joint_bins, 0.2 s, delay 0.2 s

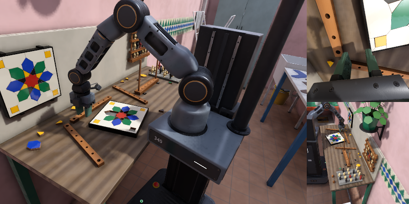R joints 69 46 98 0 36 91, 233 -444 68, 0 0 -100, -36 93 0, 34. Torso joints 552. Base. Camera 616 210 561, -71 -49 -50, -61 79 10

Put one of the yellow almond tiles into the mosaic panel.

122 145 92 127 148 138 93 128 128 128 128
